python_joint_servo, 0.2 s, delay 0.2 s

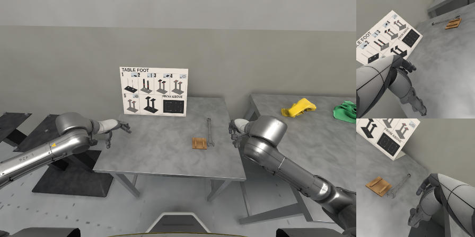R joints 13 48 -32 144 19 -96 58, 476 -251 882, 0 0 -100, 100 0 0, 26, tips 15 21 123, 17 80 124, 7 47 80, -11 43 71. L joints 11 68 -33 131 47 -54 23, 504 300 837, 0 0 -100, -82 57 0, 104, tips 9 10 133, 24 -110 136, 7 -113 135, -12 -113 131. Torso joints 706. Base. Head 0 48. Camera 132 1 1403, 67 0 -74, 0 -100 0
right.servo_j([0.225, 0.833, -0.566, 2.516, 0.332, -1.679, 1.007])
right.gripper.move(0.026)
right.move_thumb(0.015, 0.021, 0.123)
right.move_index(0.017, 0.080, 0.124)
right.move_middle(0.007, 0.047, 0.080)
right.move_ring(-0.011, 0.043, 0.071)
left.servo_j([0.201, 1.192, -0.570, 2.294, 0.824, -0.946, 0.397])
left.gripper.move(0.104)
left.move_thumb(0.009, 0.010, 0.133)
left.move_index(0.024, -0.110, 0.136)
left.move_middle(0.007, -0.113, 0.135)
left.move_ring(-0.012, -0.113, 0.131)
torso.move(0.706)
base.move(0.000, 0.000, 0.000)
head.move(0.001, 0.837)

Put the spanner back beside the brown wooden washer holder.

finish()
